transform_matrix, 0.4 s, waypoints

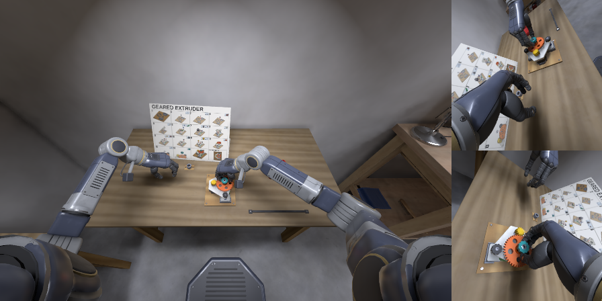R 472 2 95, 0 0 -100, 40 92 0, 18, tips 12 30 124, 24 66 125, 6 61 125, -10 43 56, -22 42 51. L 477 259 127, 0 0 -100, -35 94 0, 39, tips 15 -20 124, 24 -74 125, 6 -73 125, -10 -40 66, -22 -39 60. Base. Head 0 50. Camera 112 1 733, 64 0 -77, 0 -100 0
right matrix: -0.917 0.400 0.001 0.472 0.400 0.917 0.001 0.002 0.000 0.002 -1.000 0.095; gripper: 0.018; thumb: 0.012 0.030 0.124; index: 0.024 0.066 0.125; middle: 0.006 0.061 0.125; ring: -0.010 0.043 0.056; little: -0.022 0.042 0.051
left matrix: -0.936 -0.351 0.003 0.477 -0.351 0.936 0.003 0.259 -0.004 0.002 -1.000 0.127; gripper: 0.039; thumb: 0.015 -0.020 0.124; index: 0.024 -0.074 0.125; middle: 0.006 -0.073 0.125; ring: -0.010 -0.040 0.066; little: -0.022 -0.039 0.060
base: 0.000 0.000 0.000
head: 0.000 0.873

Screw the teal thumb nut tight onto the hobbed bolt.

right matrix: -0.921 0.389 0.000 0.471 0.389 0.921 0.002 0.003 0.000 0.002 -1.000 0.095; gripper: 0.024; thumb: 0.012 0.026 0.124; index: 0.024 0.069 0.126; middle: 0.006 0.064 0.125; little: -0.021 0.040 0.053
left matrix: -0.936 -0.351 0.004 0.477 -0.351 0.936 0.003 0.260 -0.004 0.001 -1.000 0.128; index: 0.023 -0.074 0.125; little: -0.021 -0.039 0.059
